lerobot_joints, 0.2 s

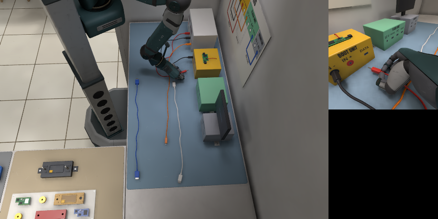R joints 49 86 121 -77 62, 340 -266 9, 68 3 -74, -7 -99 -11, 0, tips 18 35 106, 19 55 108, 7 44 64. Torso joints 847. Base. Camera -171 -873 1076, 26 39 -88, 85 -53 1
{"j1.pos": 49.0, "j2.pos": 86.3, "j3.pos": 121.5, "j4.pos": -77.0, "j5.pos": 61.7, "grip.pos": 0, "thumb_x.pos": 18.2, "thumb_y.pos": 35.4, "thumb_z.pos": 106.2, "index_x.pos": 18.7, "index_y.pos": 55.5, "index_z.pos": 108.3, "middle_x.pos": 6.8, "middle_y.pos": 44.3, "middle_z.pos": 63.8, "t1.pos": 847.4, "forward.pos": 0.0, "left.pos": 0.0, "turn_left.pos": 0.0}

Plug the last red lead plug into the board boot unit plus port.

{"j1.pos": 47.4, "j2.pos": 83.0, "j3.pos": 123.9, "j4.pos": -72.7, "j5.pos": 70.7, "grip.pos": 1, "thumb_x.pos": 18.3, "thumb_y.pos": 42.4, "thumb_z.pos": 102.2, "index_x.pos": 19.9, "index_y.pos": 47.5, "index_z.pos": 103.3, "middle_x.pos": 6.8, "middle_y.pos": 44.7, "middle_z.pos": 63.0, "t1.pos": 847.4, "forward.pos": 0.0, "left.pos": 0.0, "turn_left.pos": 0.0}
